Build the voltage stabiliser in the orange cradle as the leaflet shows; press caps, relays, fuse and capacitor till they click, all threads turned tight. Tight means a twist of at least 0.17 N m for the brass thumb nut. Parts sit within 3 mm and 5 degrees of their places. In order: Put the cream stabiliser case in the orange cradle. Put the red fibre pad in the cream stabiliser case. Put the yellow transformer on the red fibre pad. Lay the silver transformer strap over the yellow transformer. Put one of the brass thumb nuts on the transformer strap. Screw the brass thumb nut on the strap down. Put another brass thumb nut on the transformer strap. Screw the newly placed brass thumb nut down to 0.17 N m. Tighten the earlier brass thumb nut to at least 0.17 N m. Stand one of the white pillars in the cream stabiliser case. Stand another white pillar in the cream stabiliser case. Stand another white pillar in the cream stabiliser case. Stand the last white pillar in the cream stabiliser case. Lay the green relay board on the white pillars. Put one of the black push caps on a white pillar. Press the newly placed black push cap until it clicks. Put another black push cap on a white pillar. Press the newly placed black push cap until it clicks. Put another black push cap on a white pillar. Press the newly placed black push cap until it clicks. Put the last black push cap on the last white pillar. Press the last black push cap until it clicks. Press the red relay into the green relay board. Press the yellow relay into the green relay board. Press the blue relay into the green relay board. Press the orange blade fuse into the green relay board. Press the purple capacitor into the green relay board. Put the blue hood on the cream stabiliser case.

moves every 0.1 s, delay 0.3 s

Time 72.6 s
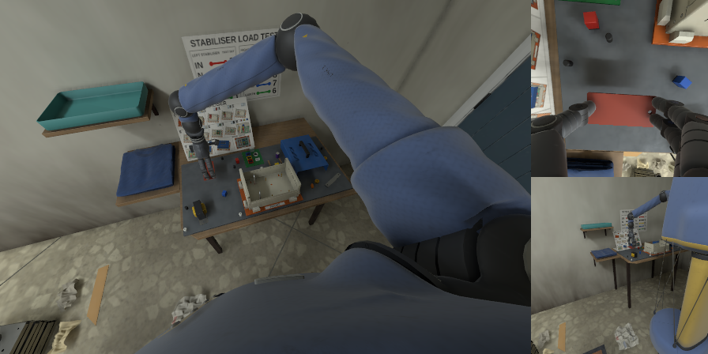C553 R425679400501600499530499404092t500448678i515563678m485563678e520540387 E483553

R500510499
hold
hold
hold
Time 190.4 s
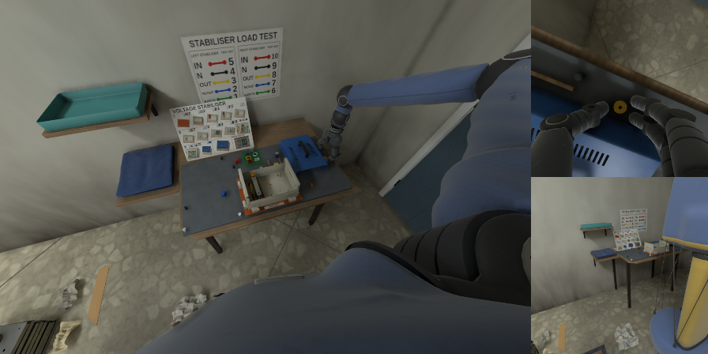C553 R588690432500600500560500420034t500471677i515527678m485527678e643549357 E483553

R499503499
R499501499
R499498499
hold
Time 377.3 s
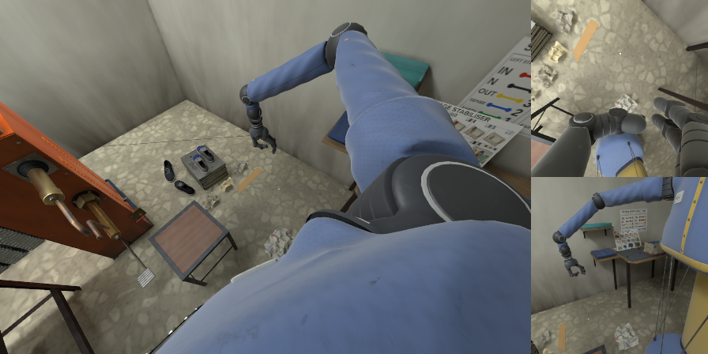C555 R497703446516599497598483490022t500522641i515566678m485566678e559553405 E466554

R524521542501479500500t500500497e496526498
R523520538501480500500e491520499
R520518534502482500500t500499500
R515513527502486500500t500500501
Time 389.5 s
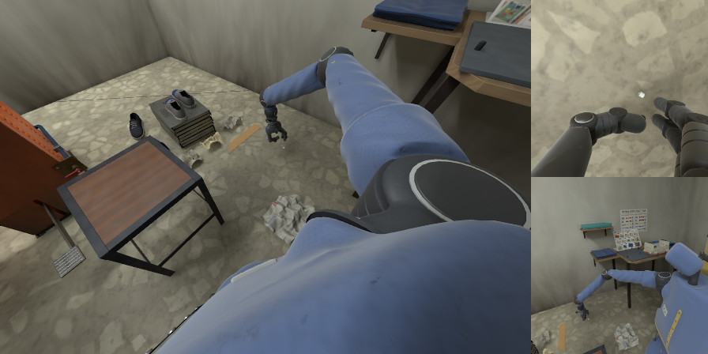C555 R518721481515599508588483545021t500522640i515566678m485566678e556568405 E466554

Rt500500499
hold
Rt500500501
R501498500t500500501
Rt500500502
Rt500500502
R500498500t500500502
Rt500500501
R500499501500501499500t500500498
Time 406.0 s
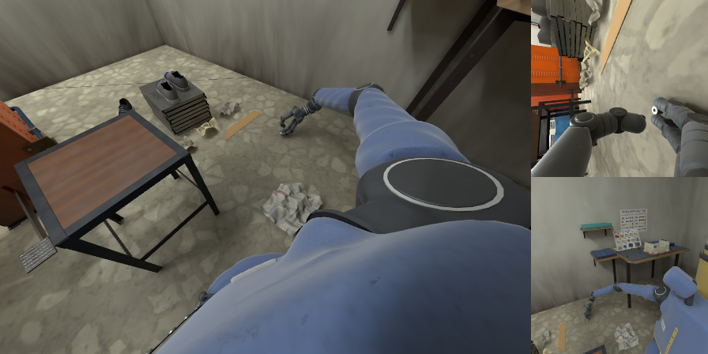C555 R523693489414548482547588510022t500522641i515566679m485566678e588590394 E466554

R500500500
R500500500
R499501499
R499500499
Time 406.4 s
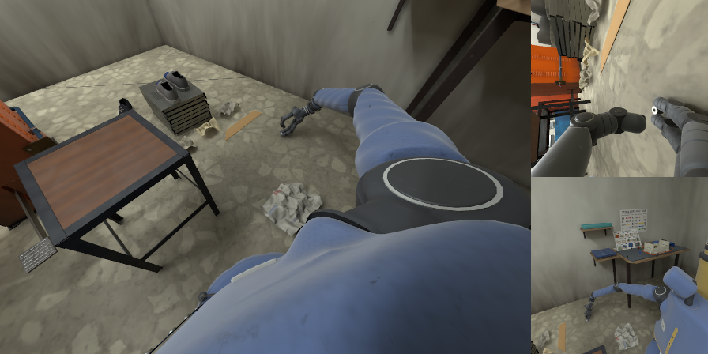C555 R523694489414548482547588510021t500522641i515566679m485566678e587591394 E466554

R499500499
R500500500
R500501499
R500500499
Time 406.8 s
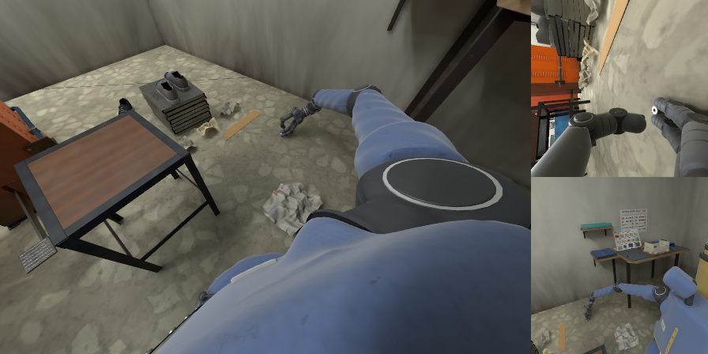C555 R523695489414548482547588510021t500522642i515566679m485566678e586592394 E466554

R500497500
hold
hold
R500497499
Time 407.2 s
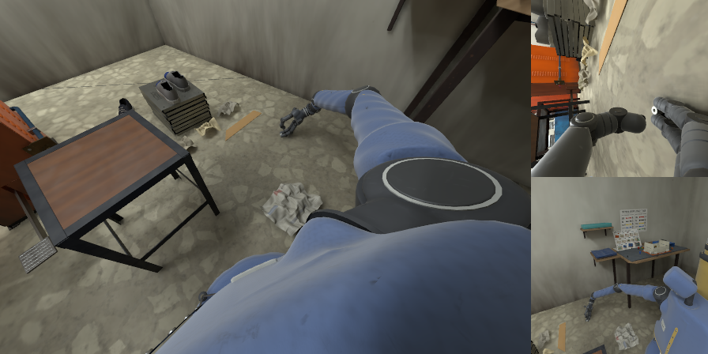C555 R523696489414548482547588510021t500522642i515566679m485566678e586593394 E466554

hold
hold
hold
hold
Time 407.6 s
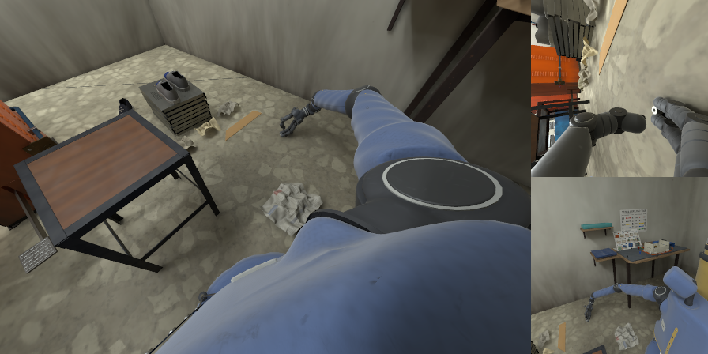C555 R523696489414548482547588510021t500522641i515566679m485566678e586592394 E466554

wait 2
R500499499
R500500499
R500500499
R500500500
R500501500
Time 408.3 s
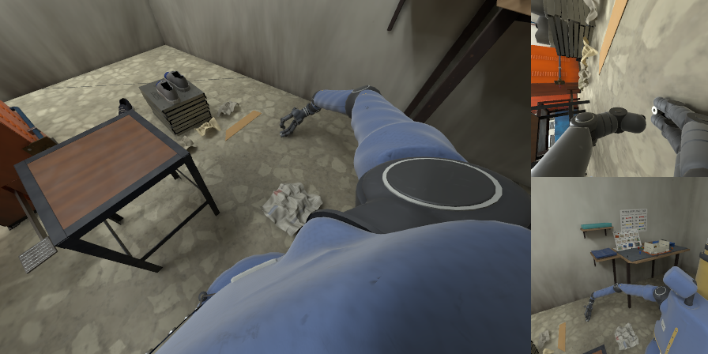C555 R523696489414548482547588510022t500522642i515566679m485566678e586592394 E466554

R500497499t500500498
Ri500504500m500502500
Rt500500499i500503500
Rt500500501i500501500
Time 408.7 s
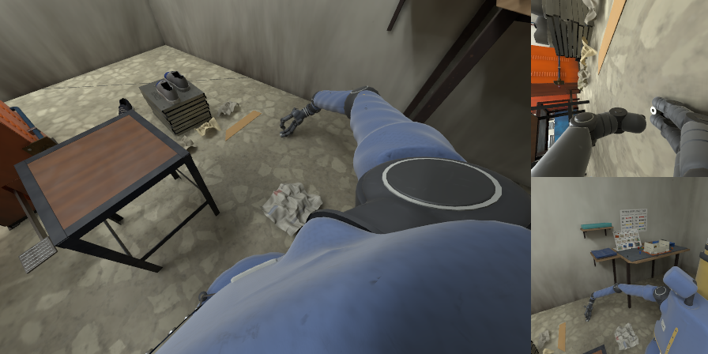C555 R523697489414549482548587510019t500522641i515563679m485564678e585593394 E466554

Rt500500502
Rt500500502
R499498500t500500501i500502499m500487500
Rt500500497i500503498m500482500
Rt500499498i500504498
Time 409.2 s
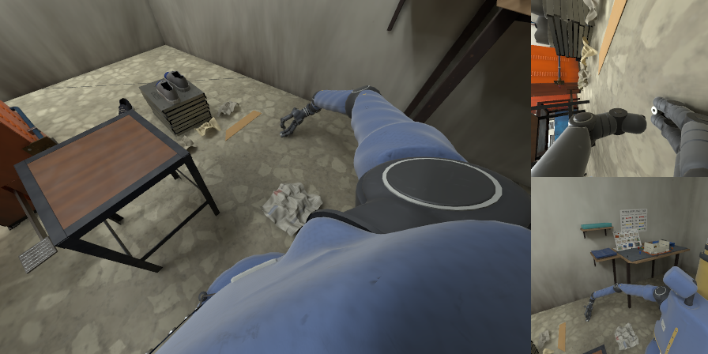C555 R523696489414548482547588510021t500522641i515565679m485565678e586592394 E466554

Rt500499497i500505498
R500498499i500505499
Rt500500499i500505500
Rt500500501i500504501
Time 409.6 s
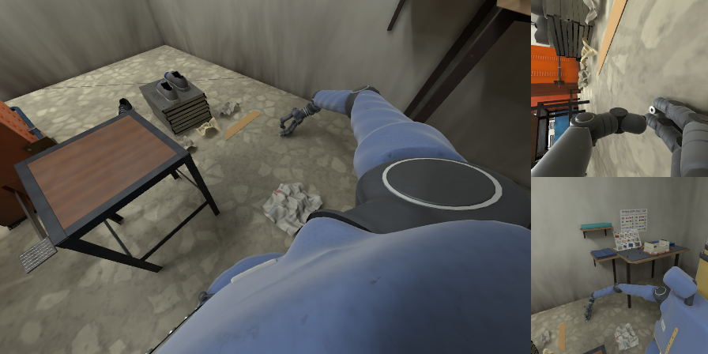C555 R523696489414548482547588510014t500522640i515566677m485550678e585593394 E466554

Ri500502502
Rt500500502
Rt500500502i500502501
Rt500500502i500503500
Ri500504499
Rt500500498i500505498
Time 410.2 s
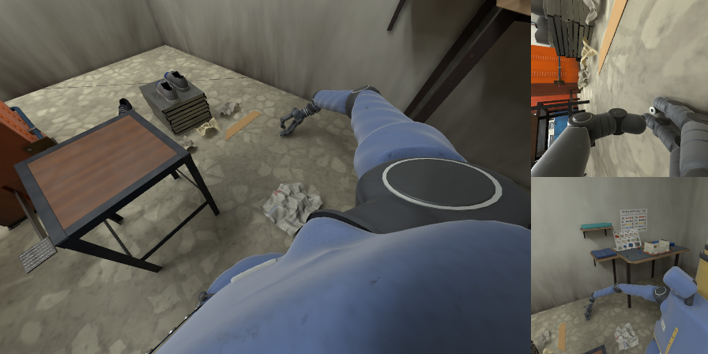C555 R523696489414548482547587510013t500521640i515566679m485548678e586592394 E466554

R500497499t500500497i500506497
R503492500i500506496
R506486501i500506497
R507482501500500499500i500501500
R505483500500499498500t500500501i500497502
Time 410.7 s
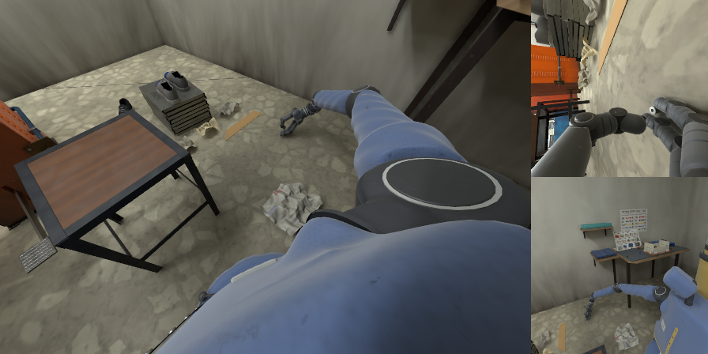C555 R523696489414548482547588510014t500521639i515567677m485548678e586592394 E466554

R502489500501500493500i500495502
R495496499503500487500t500500502i500496502
R489502498505500478500t500500502e500470507
R485506497507500470500t500500502e492465511
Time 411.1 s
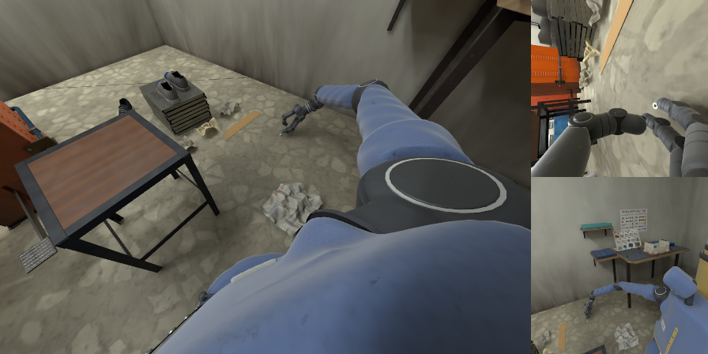C555 R526690489416550482549586510015t500521639i515570677m485548678e590587394 E466554

R483508496507499465500e480465512
R483510496507499464500t500500498e468469515
R481512495508499463500t500500497e456475517
R482510496508500463500e444486517
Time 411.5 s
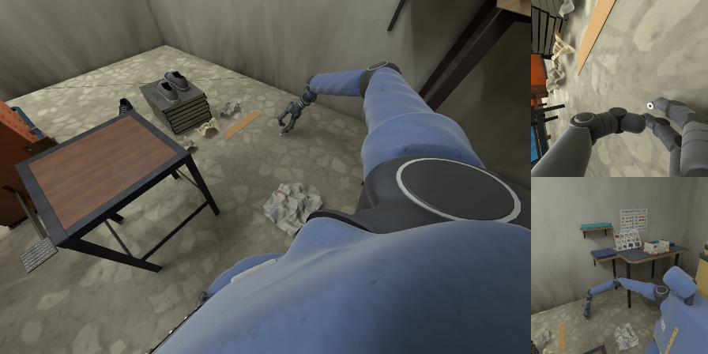C555 R521694489437576487575564516013t500521642i515567678m485548678e592575396 E466554

R482510496507500465500
R485510496506500470500
R488507498505500477500t500500501
R491503499504500484500
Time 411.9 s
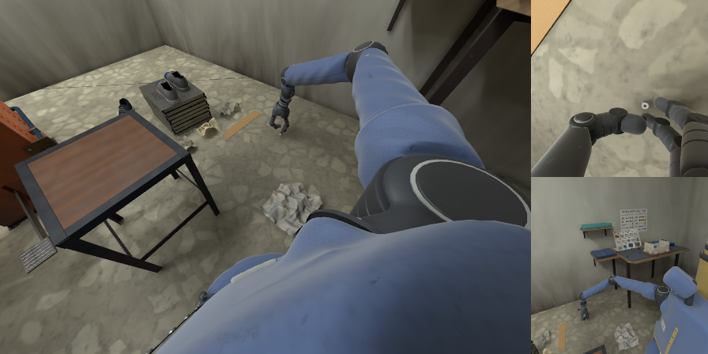C555 R515699487482598496596518520013t500521639i515566678m485548678e578563403 E466554

R495501499502500491500t500500502
Rt500500502
Rt500500502
Rt500500501
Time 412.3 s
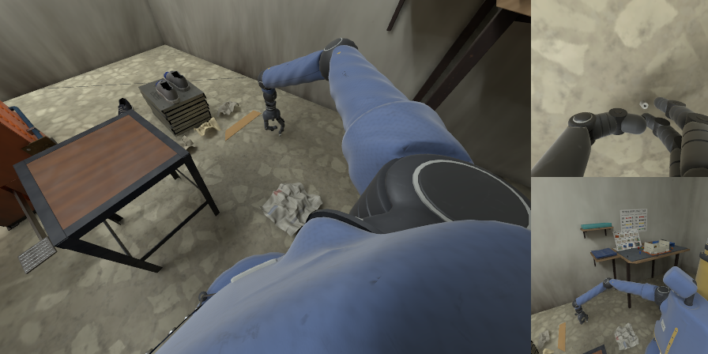C555 R512703486511599502597489520013t500522640i515566678m485548678e557562406 E466554

Rt500500498
Rt500500497
R501499499
hold
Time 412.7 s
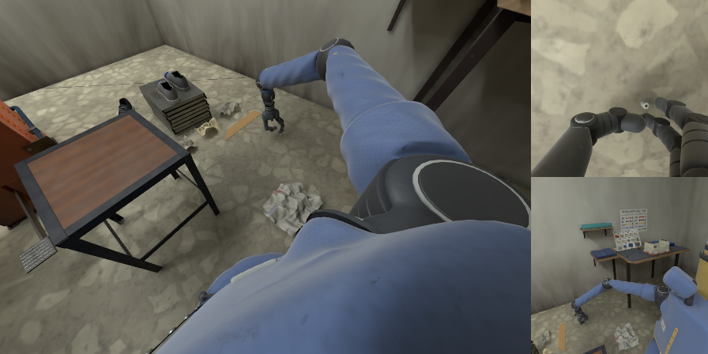C555 R512703486512599502597488520013t500522641i515566678m485548678e554563406 E466554

hold
R500498500
Rt500500501
Rt500500502
Rt500500502m500517500
Rt500500503
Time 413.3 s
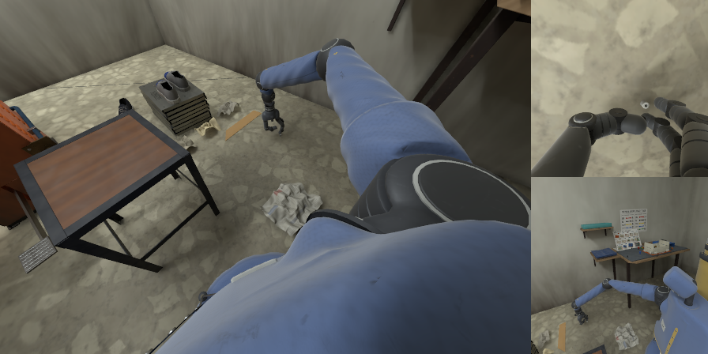C555 R512703486512599502597488520013t500522639i515566678m485548678e554563406 E466554

Rt500500501m500515500
Rt500500498
hold
Rt500500498
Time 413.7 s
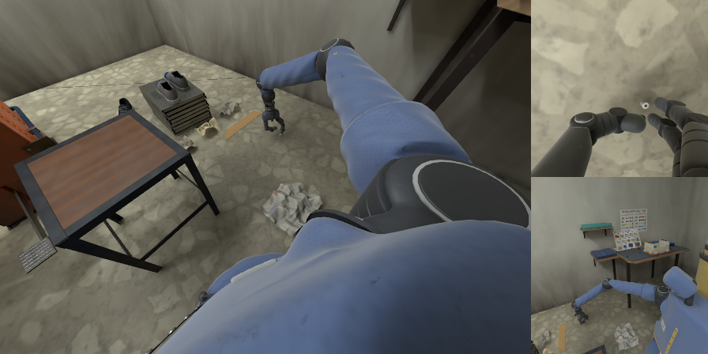C555 R512703486512599502597488520020t500521642i515566678m485562679e554563406 E466554

Rt500500499
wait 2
Rt500500501
Rt500500502
Rt500500502
Rt500500502
Rt500500501
Rt500500498
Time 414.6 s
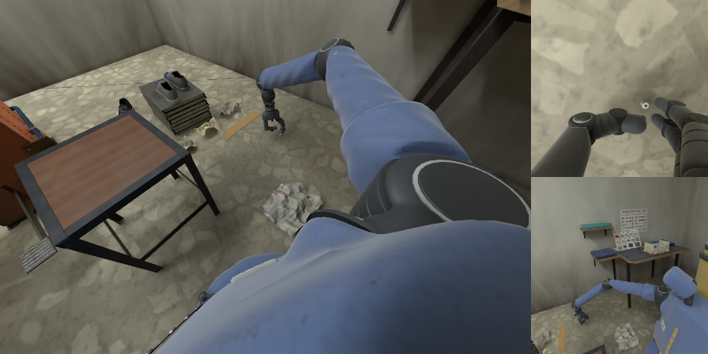C555 R512703486512599502597488520021t500522640i515566678m485566679e554563406 E466554

R499498500
hold
Rt500500499
hold
hold
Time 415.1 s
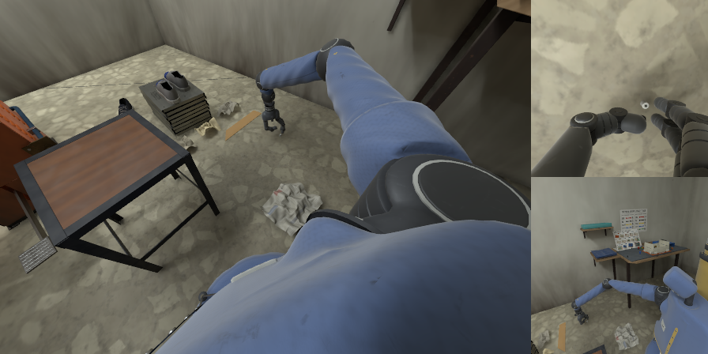C555 R512703486512599502597488520022t500522640i515566678m485566679e554563406 E466554

R499501498t500500501
R497505496t500500502
R496508495
R496506496501499500500t500500503
R497502498t500500501
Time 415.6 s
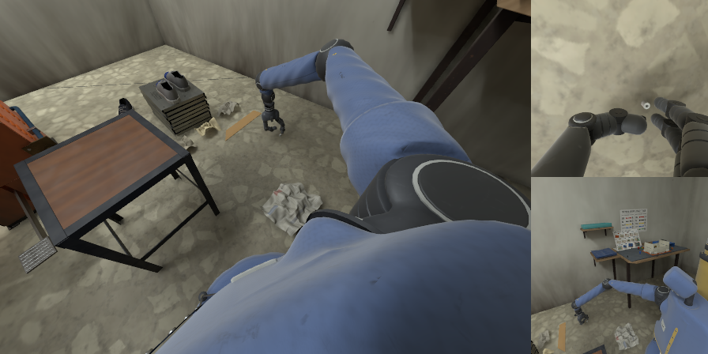C555 R511704486512599502597488520021t500522639i515566678m485566679e554563406 E466554

Rt500500498
hold
R500498499
hold
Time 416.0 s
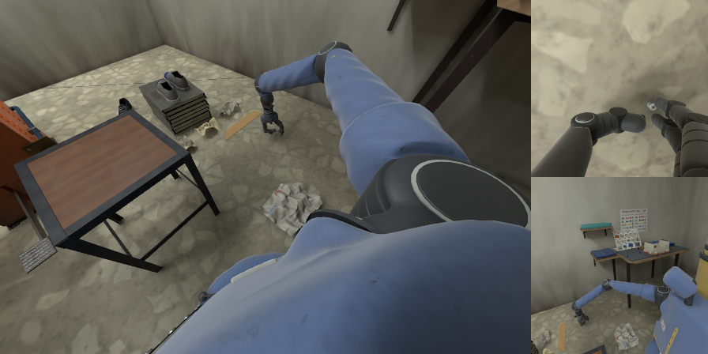C555 R510707485512599503597487521022t500522642i515566678m485566679e554565406 E466554

hold
R500498500
Rt500500501
hold
Rt500500502
Rt500500503
R500499500t500500501
R500502500t500500498
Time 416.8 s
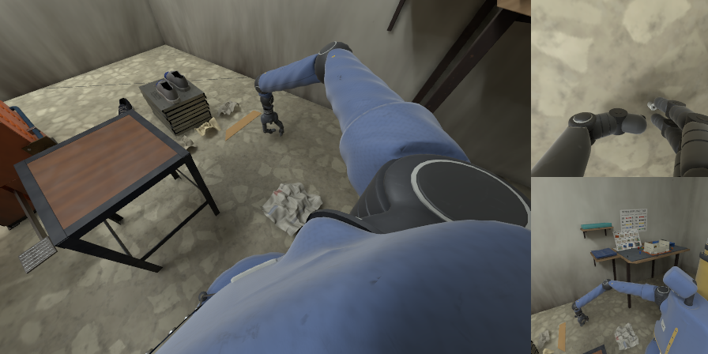C555 R510707485512599503597487521021t500522640i515566678m485566679e554565406 E466554

R501506500
R501508500t500499498
R500508500500501501500
R499507500m500501500
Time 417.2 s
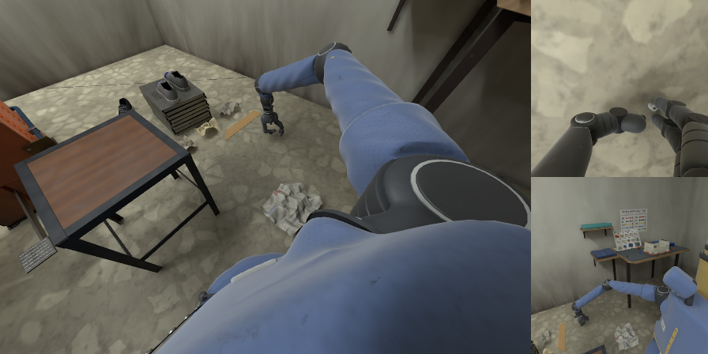C555 R510708485512599503597487521021t500522641i515566678m485566679e553565406 E466554

R500507499m500501499
R500505499t500501501i500497500m500500499
Ri500496500m500498499
Rt500501502i500494501m500497501
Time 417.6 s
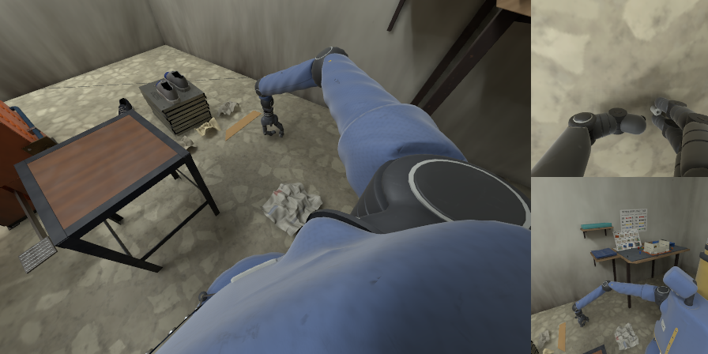C555 R510711485512599502597488520024t500521639i515568678m485568678e552568406 E466554

Rt500500502i500493501m500496501
R500501499t500500501i500491502m500495503
R500498499t500500497i500490502m500494503
R500495499t500500497i500490502m500494503
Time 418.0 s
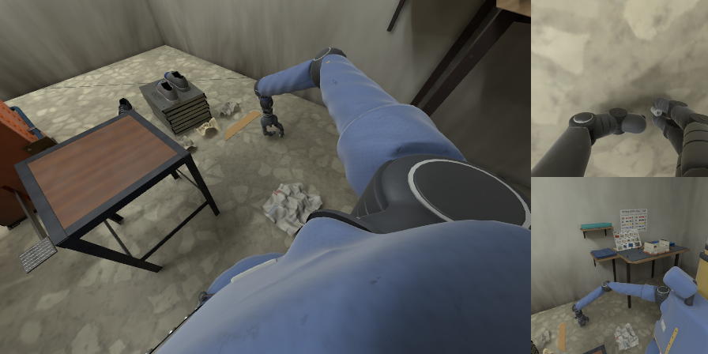C555 R510712485513599503597486520023t500522641i515568677m485568677e551569406 E466554

R500493499i500493502m500494502
R500491500
R500492500500500501500i500511497m500506496
R500495500t500500501m500507496
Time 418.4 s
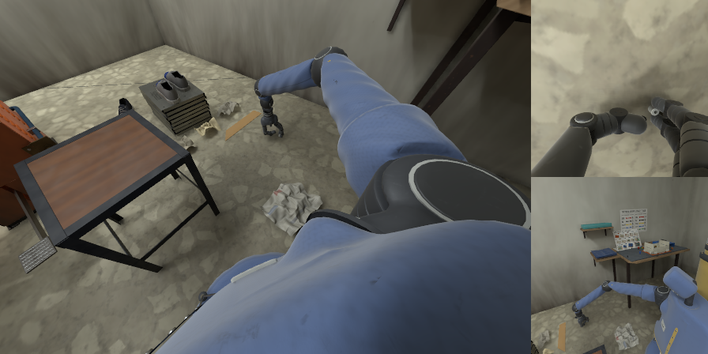C555 R510711485513599503597487520018t500522639i515561679m485564680e551568406 E466554

Ri500512497m500506496
Rt500500502i500503500m500503499
Rt500500502i500498501m500500501
Rt500500502i500496501
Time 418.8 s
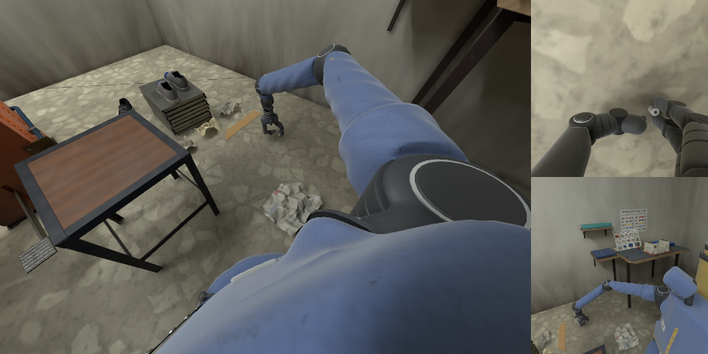C555 R510709485512599503597488521023t500522639i515568677m485567677e553566406 E466554

Rt500500501m500498502
Rt500500498m500498501
Ri500499500
Rt500499497
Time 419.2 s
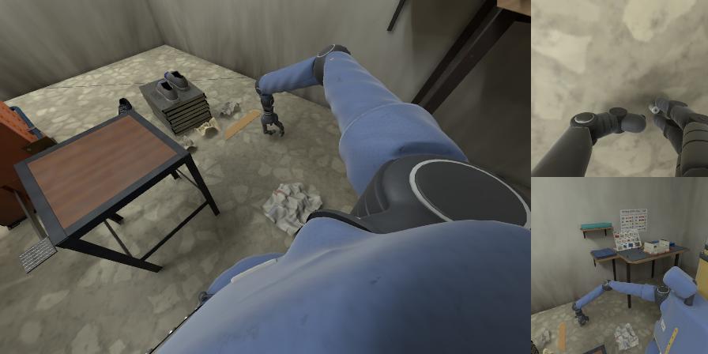C555 R510709485512599502597488521024t500522642i515568678m485568678e553566406 E466554

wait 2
Rt500500501
hold
R499495500t500501502
R499491499t500500502
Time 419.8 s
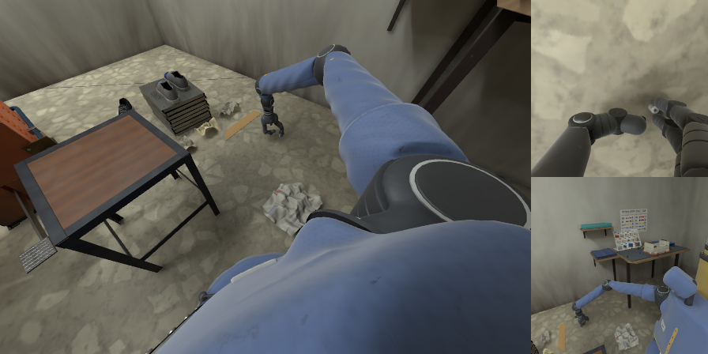C555 R510709485512599502597488521023t500521639i515567678m485567678e553566406 E466554

R499490499t500500502
R499492499t500500501
R499495499t500500498
Rt500500497
R500497500
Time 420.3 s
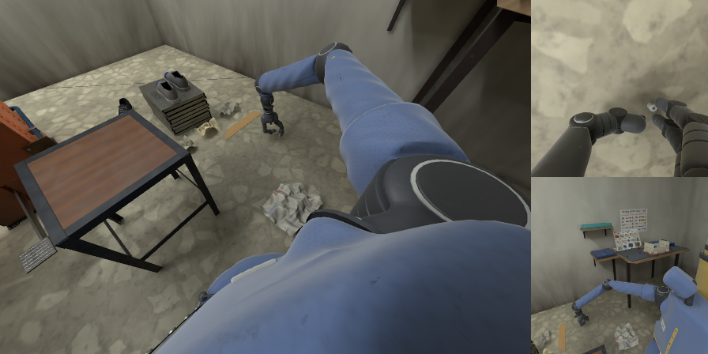C555 R510707485512599503597488520023t500521641i515567678m485567678e554565406 E466554

hold
hold
Rt500501499
Rt500500501
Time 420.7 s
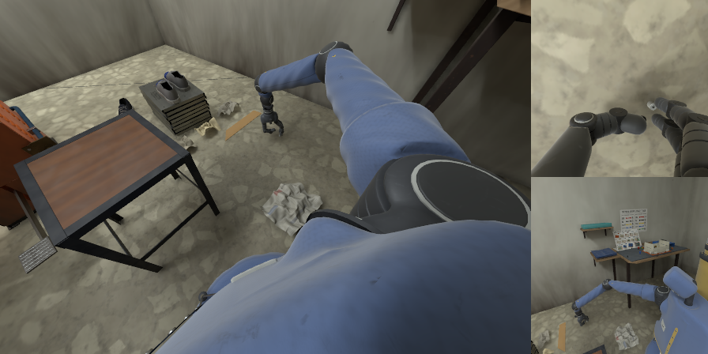C555 R510706485512599502597488521023t500522639i515567678m485567678e554564406 E466554

Rt500500502
Rt500500503
Rt500500503
Rt500500501
Rt500500498
Rt500499497
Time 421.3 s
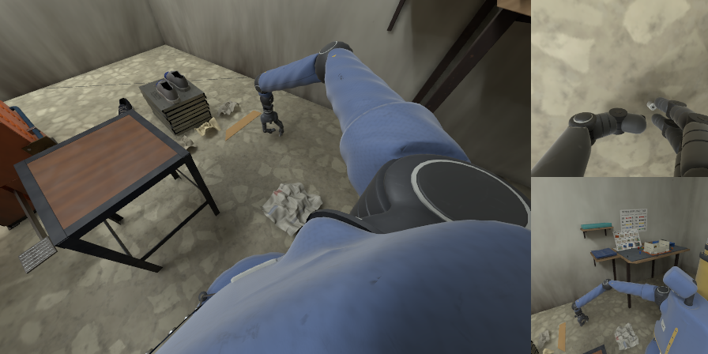C555 R510706485512599502597488521022t500522641i515567678m485567678e554564406 E466554

hold
Rt500500499
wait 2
R499503500500499500500t500500501
R499507499t500500502
R499509499t500500502
R500508500t500500502
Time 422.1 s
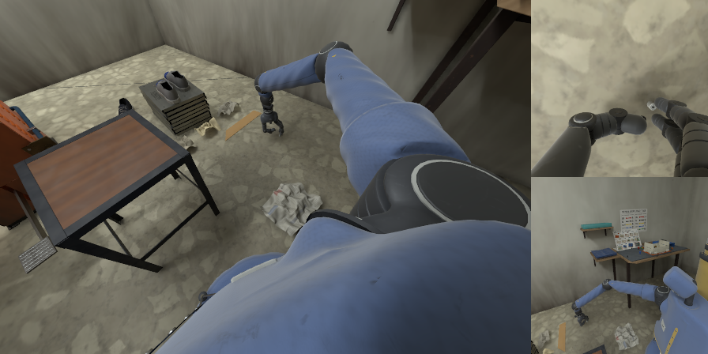C555 R510706485512599502597488521022t500522639i515567678m485567678e554564406 E466554

R500507500t500500501
R500507499t500500498
R500505499i500499501
Ri500498501
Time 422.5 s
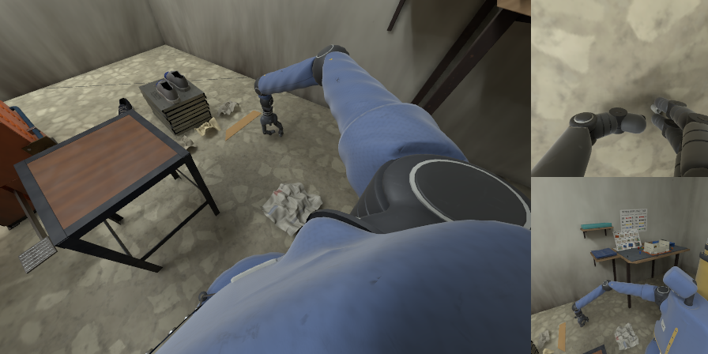C555 R509710485512599502597488521023t500522641i515567678m485567678e552567406 E466554

Ri500497501m500497500
Ri500496501m500496500
Ri500495501
R500498500t500500501m500496501
